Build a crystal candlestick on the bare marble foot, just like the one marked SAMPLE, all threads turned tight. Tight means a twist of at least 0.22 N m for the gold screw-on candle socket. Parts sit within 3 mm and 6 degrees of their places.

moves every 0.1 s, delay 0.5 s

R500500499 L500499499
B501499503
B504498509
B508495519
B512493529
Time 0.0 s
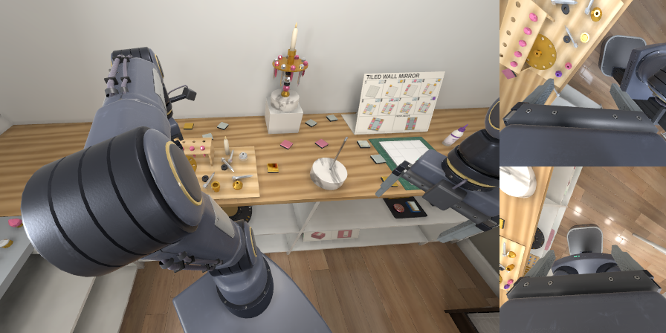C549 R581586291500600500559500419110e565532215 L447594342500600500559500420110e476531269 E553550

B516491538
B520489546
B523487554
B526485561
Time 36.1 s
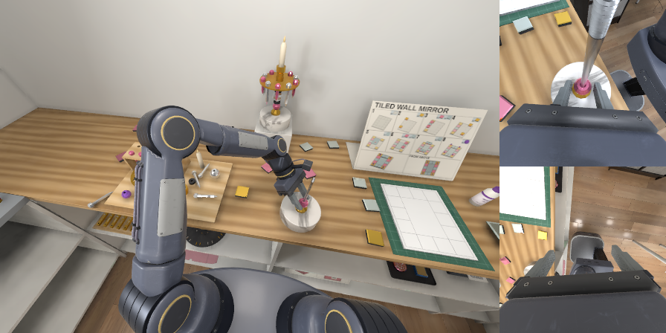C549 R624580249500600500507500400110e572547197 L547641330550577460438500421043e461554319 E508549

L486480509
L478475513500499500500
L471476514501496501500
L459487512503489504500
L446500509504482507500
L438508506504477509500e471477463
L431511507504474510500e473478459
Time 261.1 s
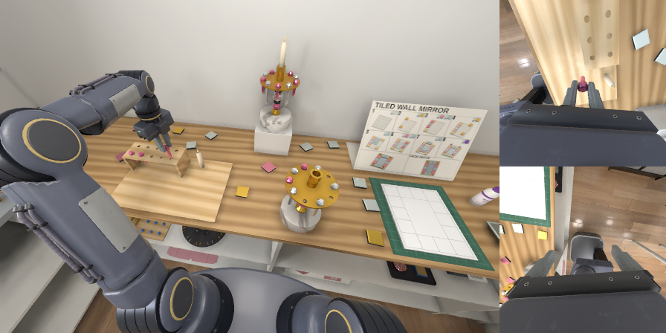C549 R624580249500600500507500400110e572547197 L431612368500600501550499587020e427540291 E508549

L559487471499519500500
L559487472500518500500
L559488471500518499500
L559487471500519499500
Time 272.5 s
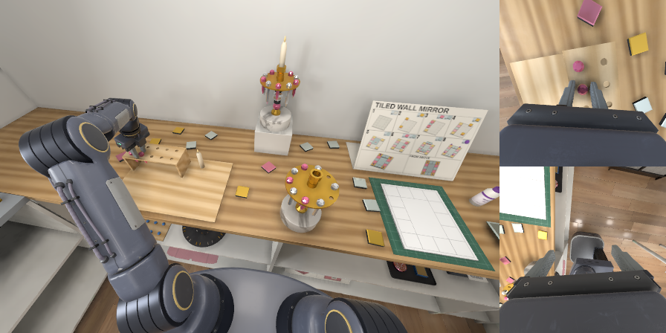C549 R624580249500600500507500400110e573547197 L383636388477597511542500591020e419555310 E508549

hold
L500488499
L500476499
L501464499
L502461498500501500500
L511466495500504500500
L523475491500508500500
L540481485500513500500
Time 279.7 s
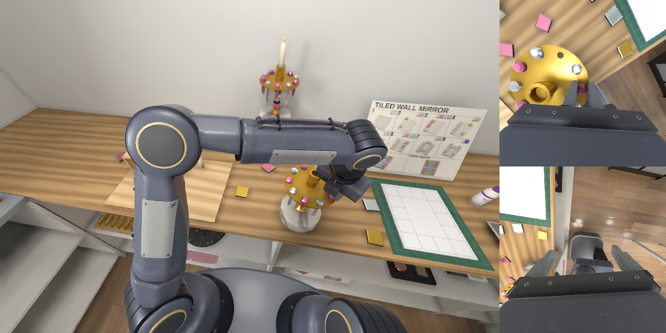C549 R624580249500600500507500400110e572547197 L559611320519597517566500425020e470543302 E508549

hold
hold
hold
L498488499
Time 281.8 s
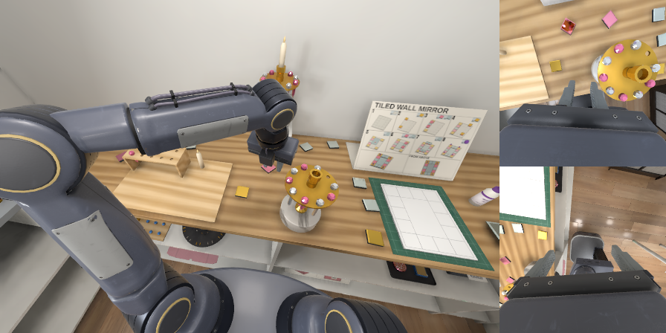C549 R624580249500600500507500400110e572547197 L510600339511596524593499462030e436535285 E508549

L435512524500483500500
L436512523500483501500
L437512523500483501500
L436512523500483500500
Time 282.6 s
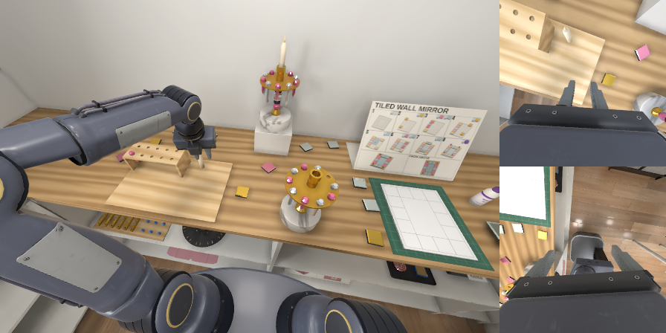C549 R624580249500600500507500400110e572547197 L454611360497597525599499513030e426535275 E508549

L435513524500483500500
L437513523501483500500
L436513523501483501500
L437512523500483501500e486523533
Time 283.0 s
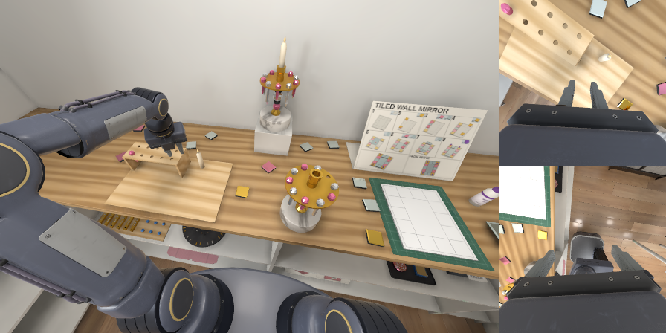C549 R624580249500600500507500400110e572547197 L427617370491597524593499538030e425537281 E508549

L439512522500483500500e484528534
L443511520500485500500e485530532
L459508515501489501500
L474505510501493501500
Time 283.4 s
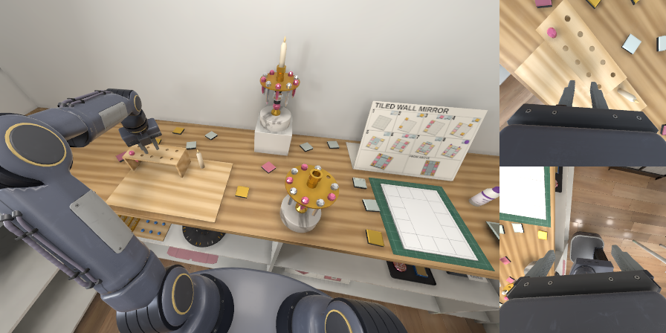C549 R624580249500600500507500400110e573547197 L399622380485597521580500560030e421543294 E508549

L487502505501496501500
hold
hold
L501498499500500500500
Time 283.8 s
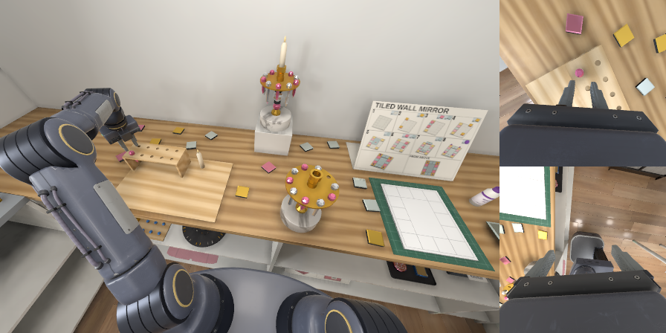C549 R624580249500600500507500400110e573547197 L375627388481597516565500576030e415555307 E508549

hold
hold
hold
hold
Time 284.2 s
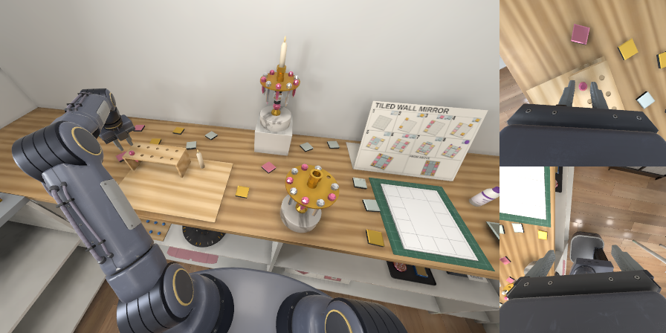C549 R624580249500600500507500400110e573547197 L372628390479597516562500578030e414558310 E508549

L501499499
L502499499
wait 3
L500502499500494500500
L500506498500487500500
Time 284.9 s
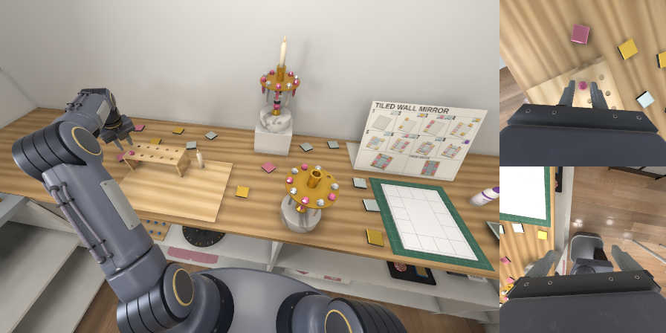C549 R624580249500600500507500400110e573547197 L372628390480597516562500578030e415557310 E508549

L500511498500484500500
L500514498500485500500
L500516499500491500500
L500515499
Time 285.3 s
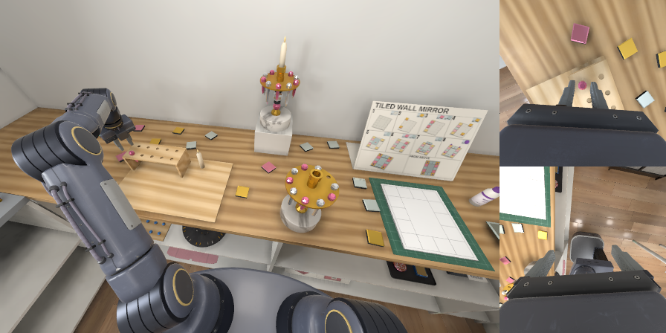C549 R624580249500600500507500400110e573547197 L372628390479597515559500580030e415558310 E508549

L500509499
hold
hold
L501499499500500500486
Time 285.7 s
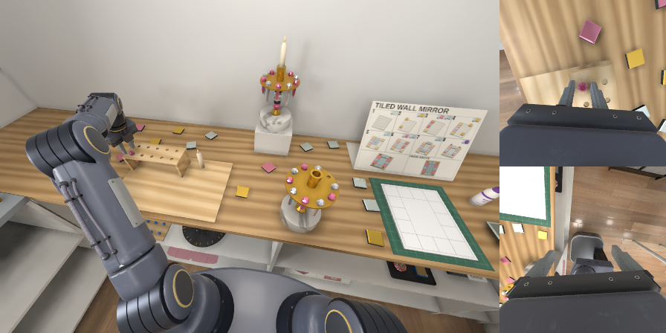C549 R624580249500600500507500400110e573547197 L372634390477597511543500590030e416560313 E508549

hold
hold
hold
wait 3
L500499499501500500495
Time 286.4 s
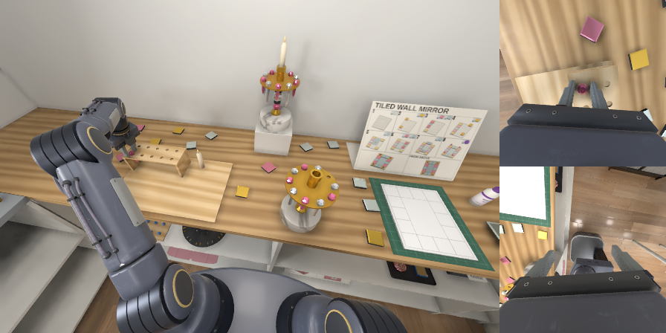C549 R624580249500600500507500400110e573547197 L372637390476597511542500591029e416560314 E508549

hold
hold
hold
L500488499
L500475499
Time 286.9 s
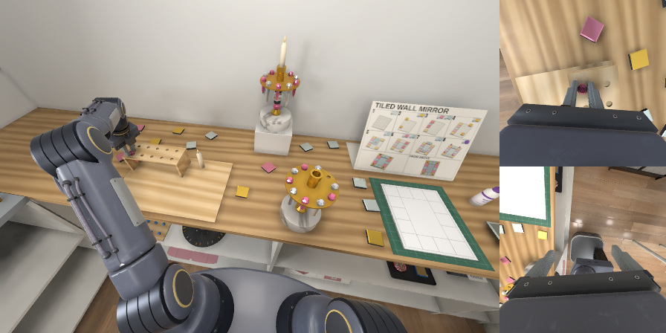C549 R624580249500600500507500400110e573547197 L372637390476597511542500591020e416560313 E508549

L500464499
L503460499
L513467496499504500500
L527477492499508500500
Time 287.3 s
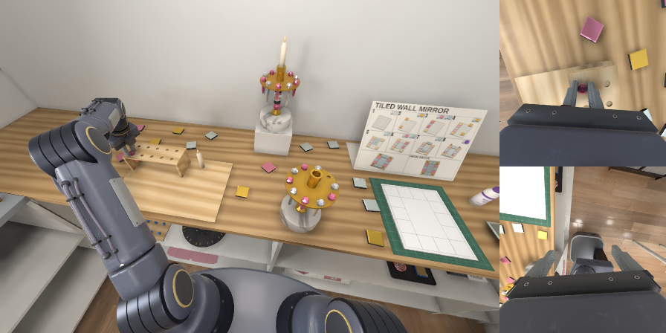C549 R624580249500600500507500400110e573547197 L372635389476597511542500591020e416559313 E508549

L544483488500513500500
L558485485500517500500
L566486482500519500500
L565486482500520499500
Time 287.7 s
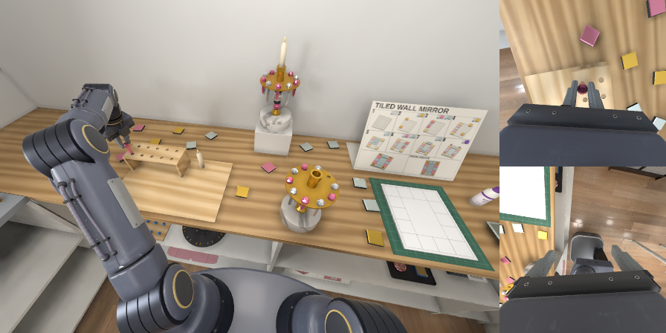C549 R624580249500600500507500400110e573547197 L374621389477597512543500590020e418556310 E508549

L565486483500520499500
L565487482499519500500
L568486482499520500500
L567486482500520499500
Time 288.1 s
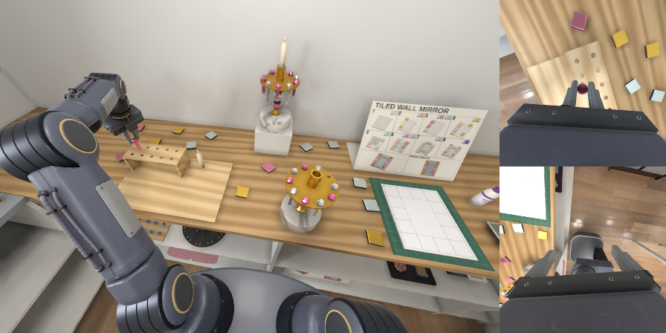C549 R624580249500600500507500400110e573547197 L394614384479596516561500579020e424544297 E508549

L566487483500520499500
L565487483500519499500
L567486482499520500500
L566486482499520500500
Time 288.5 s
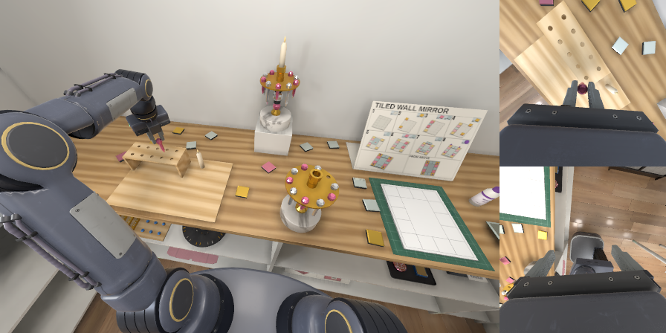C549 R624580249500600500507500400110e572547197 L423608377485596522582500557020e427538286 E508549

L566487483500520499500
L565487482500519499500
L566487482500520499500e511502513
L566487482500520500500
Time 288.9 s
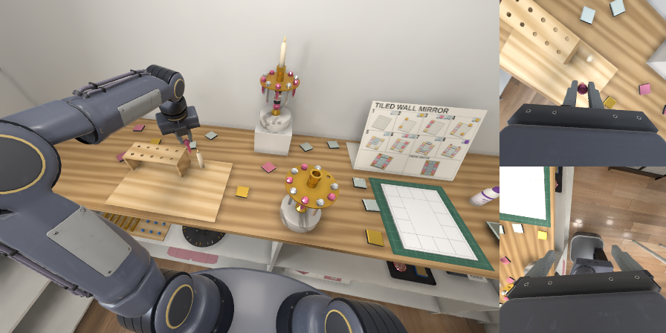C549 R624580249500600500507500400110e572547197 L452602369492596526595500530020e430536282 E508549

L566486482500520500500
L566486482500519499500
L565487482500519499500
L567487481500520499500
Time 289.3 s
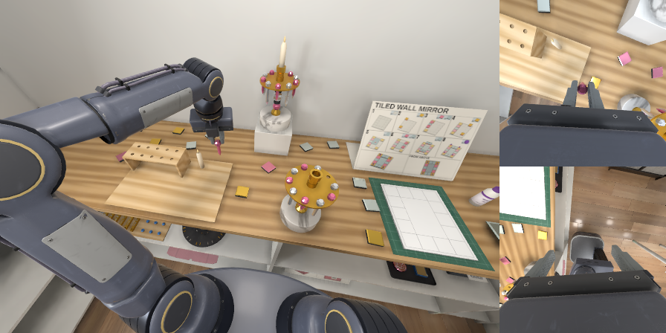C549 R624580249500600500507500400110e572548197 L481597361500596526600500501020e434535285 E508549

L565487482500520499500
L565487481500520500500
L565488481500520500500
L563491482500519499500
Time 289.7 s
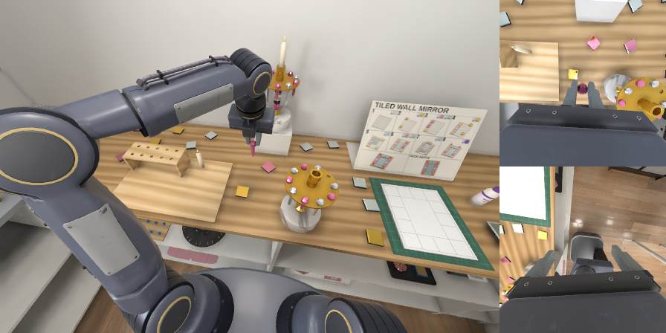C549 R624580249500600500507500400110e572547197 L510591353508596525596500471020e445537293 E508549

L554504484500517499500
L545517486501514499500
L527523492501508499500
L511521496500504499500
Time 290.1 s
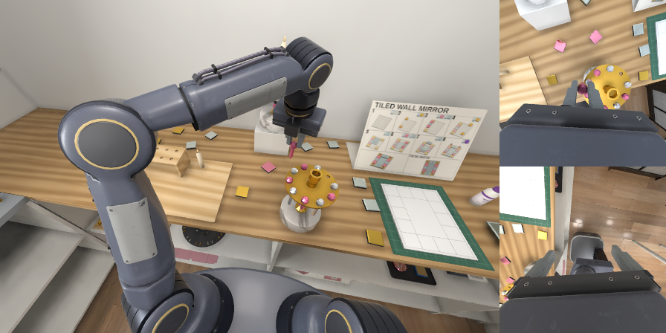C549 R624580249500600500507500400110e572547197 L539585345515597521583500444020e463540300 E508549

L501513498
L499504499
hold
hold
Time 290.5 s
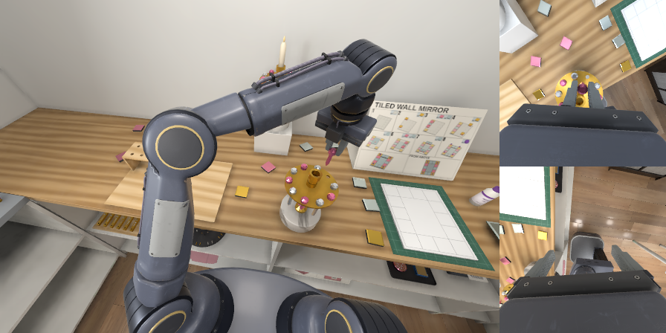C549 R624580249500600500507500400110e572547197 L562590339520597517567500426020e477546303 E508549

hold
hold
L498499499
L497499499
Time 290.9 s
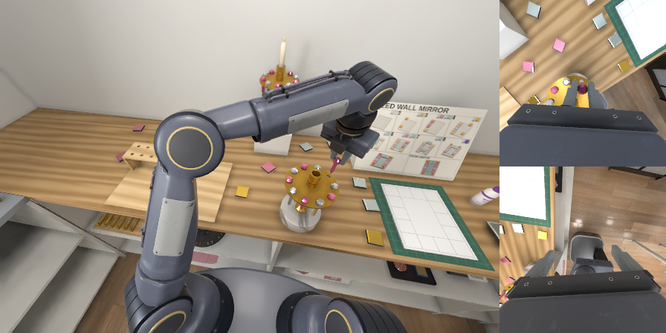C549 R624580249500600500507500400110e572547197 L563594338520596517566499425020e477546304 E508549

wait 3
L499501500
L499503500
L498505499
L498505499e499502504
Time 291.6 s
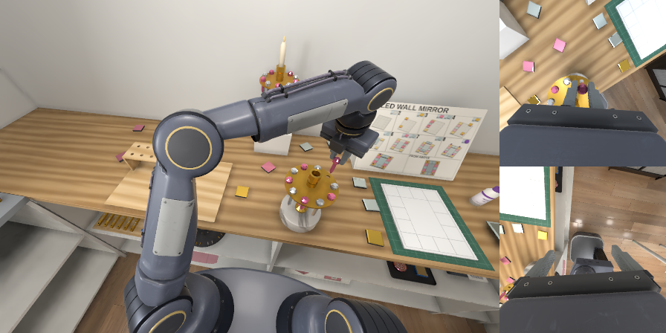C549 R624580249500600500507500400110e572547197 L562593338520596517566499425020e477546304 E508549

L498505500501500501500e500502504
L499506500
L499505499
L499505499
L499504499
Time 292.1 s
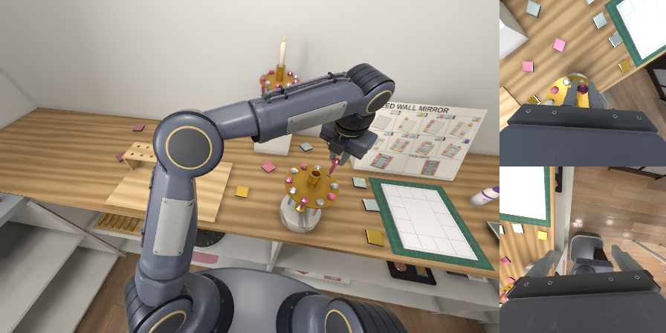C549 R624580249500600500507500400110e572547197 L562595338520596517566499425020e476546304 E508549

L499504499
hold
hold
L498501499
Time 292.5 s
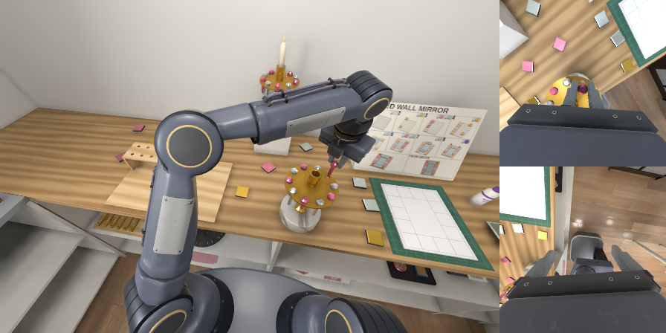C549 R624580249500600500507500400110e572547197 L562598339519597518566500425020e476547305 E508549

L498508499
L499516500
L499521500
L499522500
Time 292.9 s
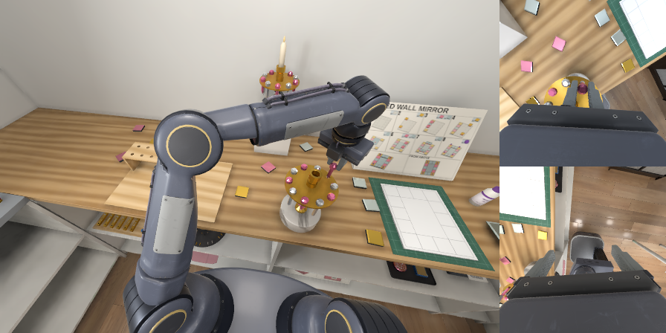C549 R624580249500600500507500400110e572547197 L562599338519597518566500425020e476547305 E508549

L499516499
L499510499
hold
L498501499
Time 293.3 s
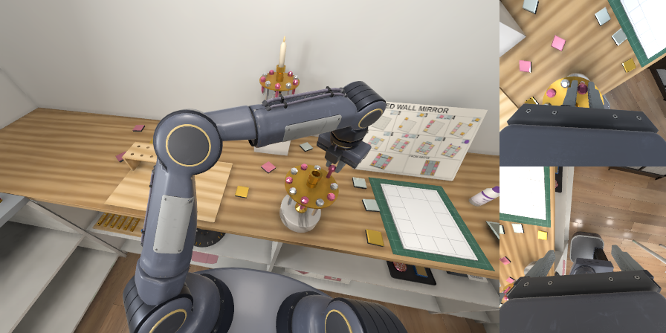C549 R624580249500600500507500400110e572547197 L562604338519597518566500425020e476547306 E508549

hold
hold
L499499499500500500510
hold
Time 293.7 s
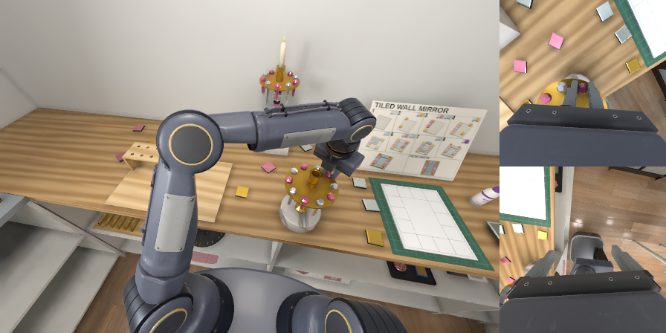C549 R624580249500600500507500400110e572547197 L562611338519597517566500425020e476548307 E508549

hold
hold
hold
hold
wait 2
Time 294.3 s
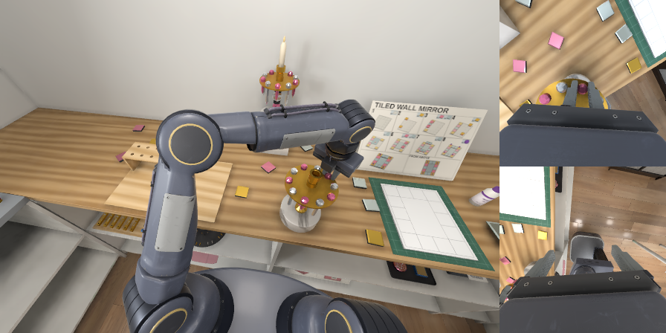C549 R624580249500600500507500400110e572547197 L562611338519597517566500425020e476548307 E508549

L499489500500500500503
L497478500500499500500
L489469503500497500500
L480468508500494500500
L469479514500491499500
L459495517500489500500
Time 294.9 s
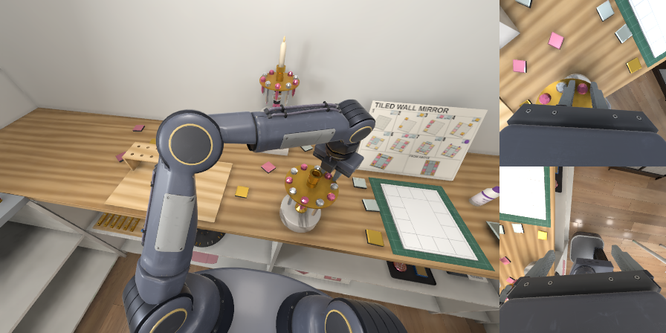C549 R624580249500600500507500400110e572547197 L562611338519597517566500425030e476548307 E508549

L449507521500486500500
L444513524500483500500
L442515524500483500500
L440517525500483500500
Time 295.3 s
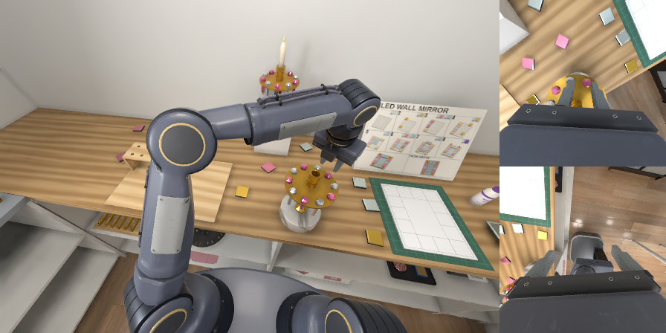C549 R624580249500600500507500400110e572547197 L555598342518596519572500431033e470544304 E508549

L441516524500483500500e470498495
L441516525500482500500
L440516525500482500500
L442515524500483500500
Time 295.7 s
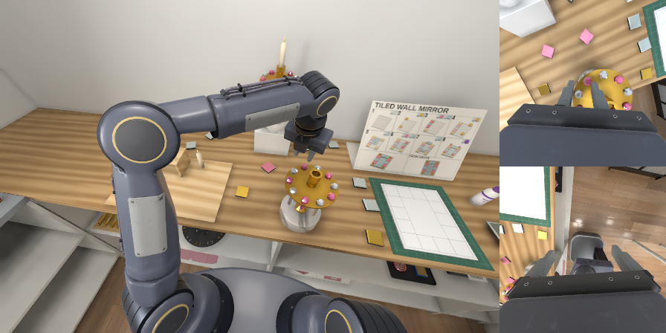C549 R624580249500600500507500400110e572547197 L535602351514596522585500447033e455540301 E508549

L440516525500483501500
L440516525500483501500
L441516524500483500500
L441516524500483500500
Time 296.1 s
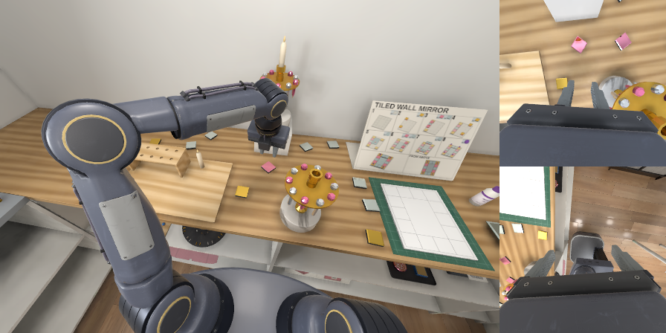C549 R624580249500600500507500400110e572547197 L510609362508596525596500471033e444539299 E508549

L442516524500483500500
L442516524500483500500
L443515523500483500500
L448514521501485500500
